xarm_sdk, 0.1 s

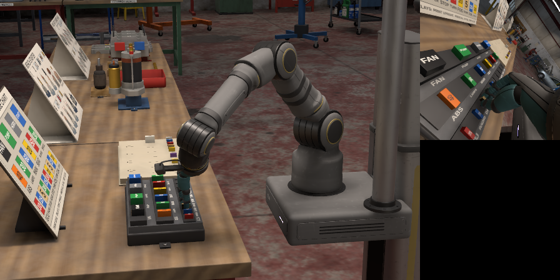R 417 202 41, -2 -3 -100, 4 -100 3, 0, tips 13 32 105, 20 45 106, 7 44 105. Base. Camera 534 1672 628, -11 -95 -29, -99 12 -1
arm.set_servo_cartesian([417.3, 202.4, 40.5, 178.4, 1.1, 2.3])
arm.set_gripper_position(0)
arm.move_thumb(13.0, 32.2, 104.8)
arm.move_index(19.6, 44.9, 105.8)
arm.move_middle(7.4, 44.3, 104.7)
base.move(0.0, 0.0, 0.0)

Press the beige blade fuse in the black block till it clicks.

arm.set_servo_cartesian([417.0, 203.3, 37.1, 178.4, 1.0, 2.2])
arm.move_thumb(14.8, 51.2, 96.8)
arm.move_index(17.7, 36.1, 102.4)
arm.move_middle(4.8, 35.1, 99.8)
base.move(0.1, 0.2, 0.0)
